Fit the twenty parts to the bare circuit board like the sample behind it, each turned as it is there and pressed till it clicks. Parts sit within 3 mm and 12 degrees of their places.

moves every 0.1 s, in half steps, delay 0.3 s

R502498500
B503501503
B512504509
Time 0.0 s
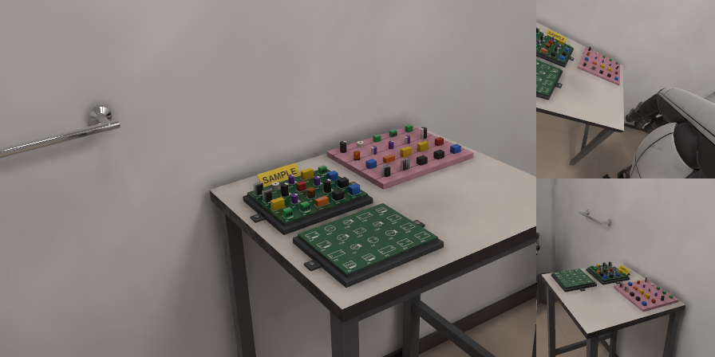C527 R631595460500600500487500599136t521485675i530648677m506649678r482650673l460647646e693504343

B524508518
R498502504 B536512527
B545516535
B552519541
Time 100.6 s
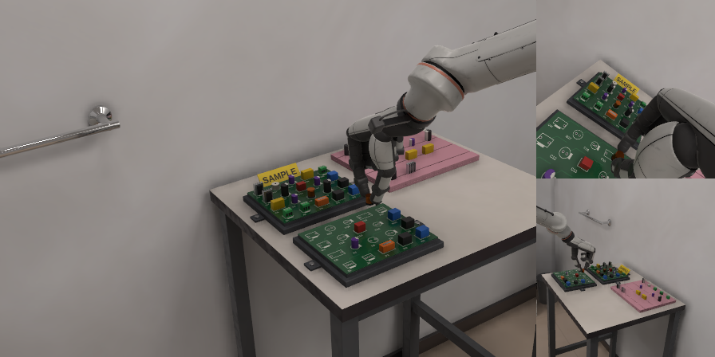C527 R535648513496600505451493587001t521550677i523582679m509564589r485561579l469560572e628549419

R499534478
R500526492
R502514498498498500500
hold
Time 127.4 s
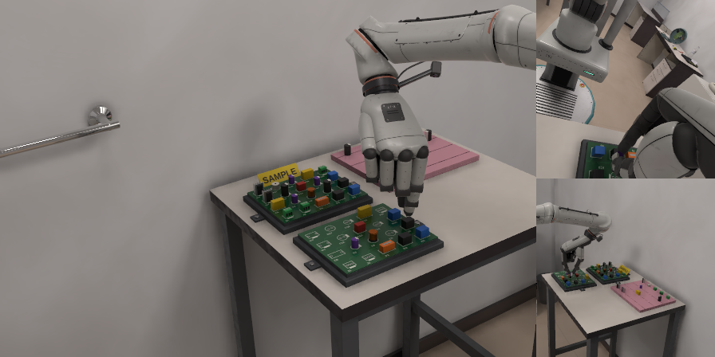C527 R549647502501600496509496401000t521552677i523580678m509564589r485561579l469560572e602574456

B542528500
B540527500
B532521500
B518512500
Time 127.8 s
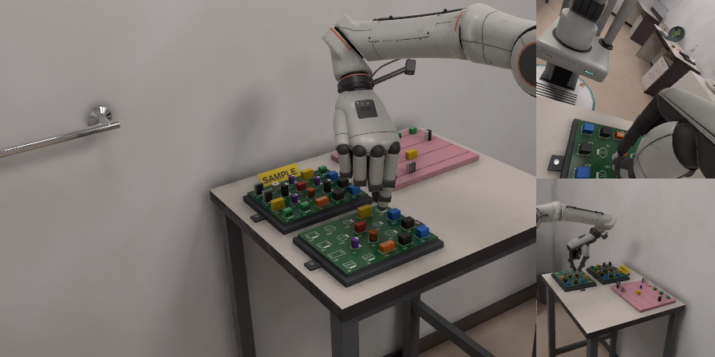C527 R535647510501600496509496401000t521552677i523580678m509564589r485561579l469560572e592573462

hold
hold
hold
hold
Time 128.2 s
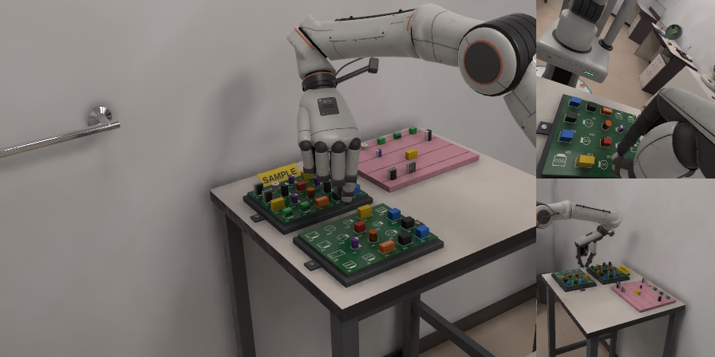C527 R522648516502600496509495401000t521552677i523580678m509564589r485561579l469560572e577574470

hold
hold
hold
R502508500
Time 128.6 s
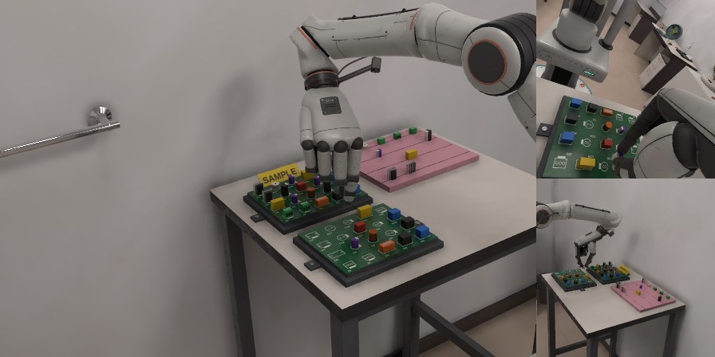C527 R523648516501600496509496401000t521552677i523580678m509564589r485561579l469560572e577574469

R502520500
R500526500
R500524500
R502520500
R502514498
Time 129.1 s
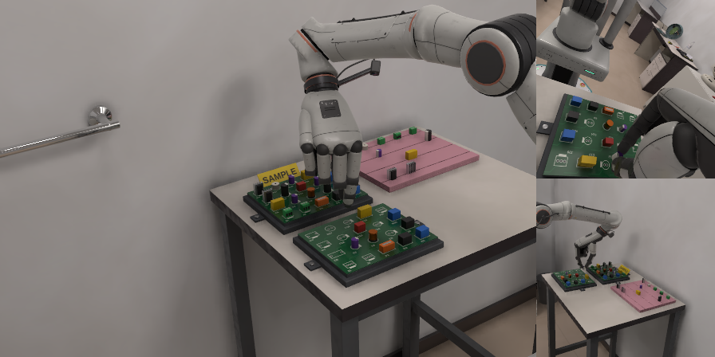C527 R523650516501600496509496401000t521552677i523580678m509564589r485561579l469560572e577574470

R502506500
hold
hold
hold
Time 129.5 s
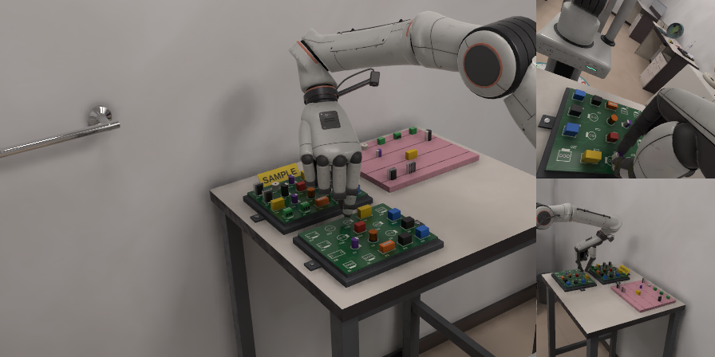C527 R523655516501600496509496401000t521552677i523580678m509564589r485561579l469560572e576575470

R502502498500494500500
R502504498502490500500
R502506498
R502504498
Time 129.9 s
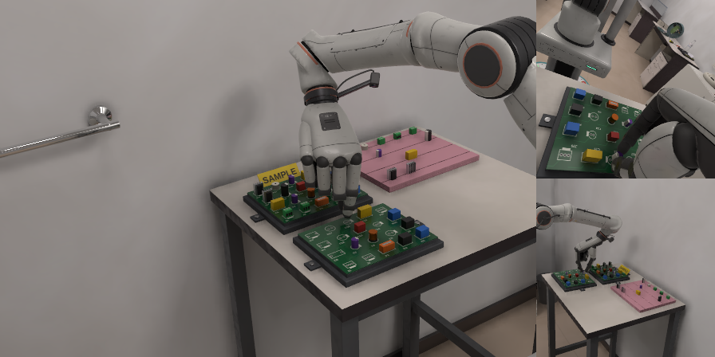C527 R523655516501600496510496401000t521552677i523580678m509564589r485561579l469560572e576575471

R504504498
R504504498
R502504500
hold
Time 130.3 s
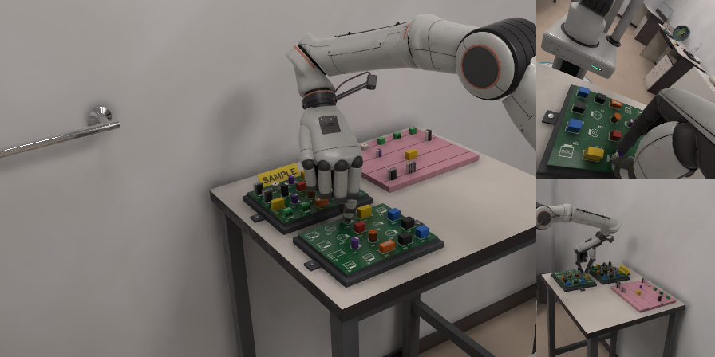C527 R523657516502600497514496401000t521552677i523580678m509564589r485561579l469560572e575575470

R502502500
hold
hold
R502498500
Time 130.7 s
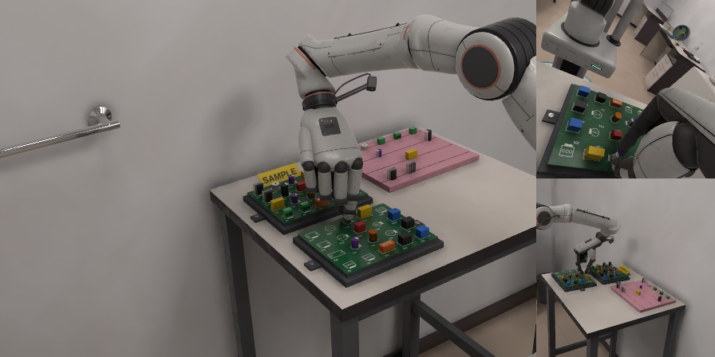C527 R523657516501600497513497401000t521552677i523580678m509564589r485561579l469560572e575575470

R502496500
R502492498
R504490498
hold
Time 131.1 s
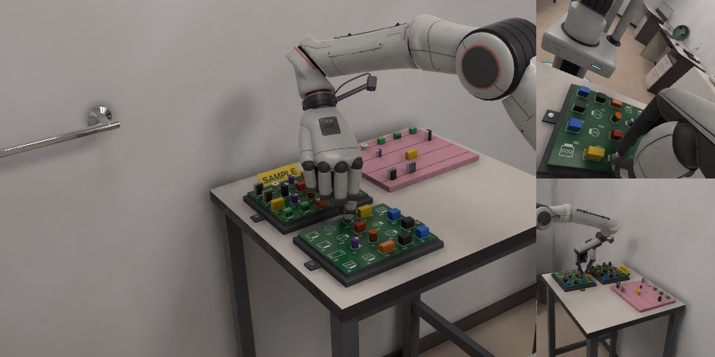C527 R523657516502600497513496401000t521552677i523580678m509564589r485561579l469560572e575575470

hold
hold
R500498498500498500500
R500500498502496500500
R502502498t502512496i502489497
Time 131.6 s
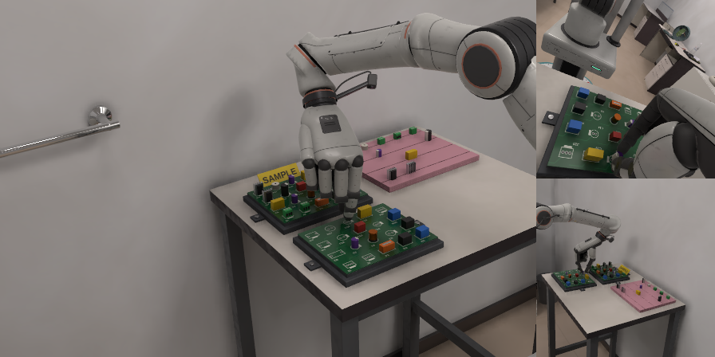C527 R523656516502600497514497401000t521552677i523580678m509564589r485561579l469560572e575575470

R502504498
R502504500
R502504500
R504502500
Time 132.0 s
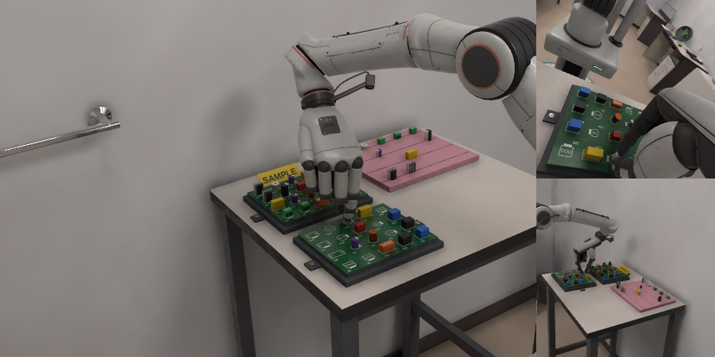C527 R523657516502600498515497401000t522552676i523580679m509564589r485561579l469560572e575575470

R504504500
R502504500
hold
hold
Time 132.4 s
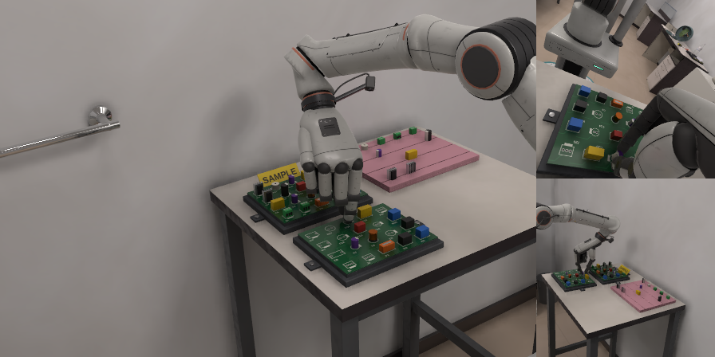C527 R523657516502600498515497401000t522553676i523581679m509564589r485561579l469560572e575575470

hold
Rt501520493i503479492m500500502r500500501l501499501
Rt503531487i506467485r500500502
R502504500t504535485i507463483m500500501r500500501
R502508500t504536485m500500499r500500499
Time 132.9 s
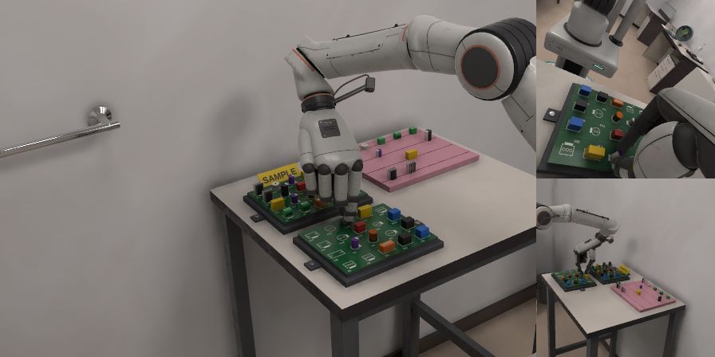C527 R523658516502600497515497401000t522553676i523581679m509564589r485561579l469560572e575575470

R504510500i507464483l500500499
R504514502r500501499
R504518502
R504520502
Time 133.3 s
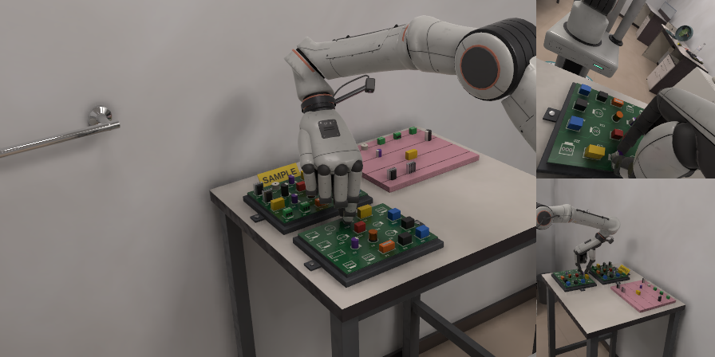C527 R522658516502600497515497401000t522553676i523580678m509564590r486561581l469559573e575575470

R504520500
hold
R504514500
R504508500
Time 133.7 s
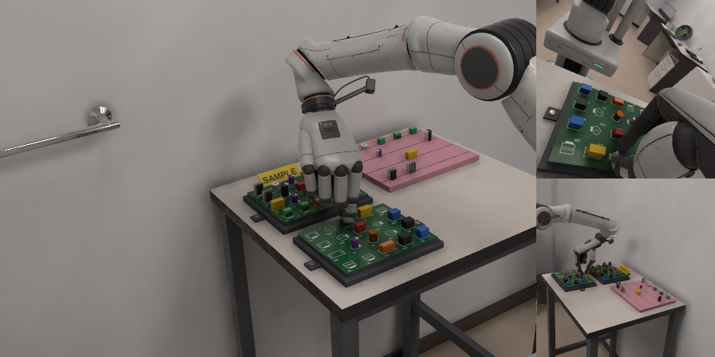C527 R522659516501600498515497401000t522554676i523579678m509564590r486561580l468559572e575576470

R504502498
R504496498
R504494498
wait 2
R504498498t501519494i503481493
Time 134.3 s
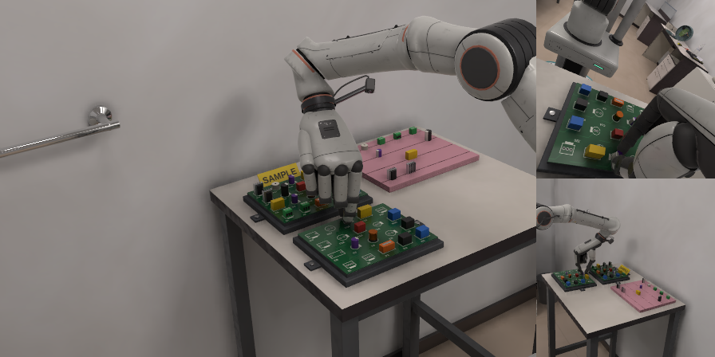C527 R523658516502600497515497401000t522553676i523579678m509564590r486561580l468559572e575575470

R504500498t500501500i500500501
Rt500499500i500501500
Rt500499500i500502500
Rt501499499i500502499
R502500500t501499499i500503499
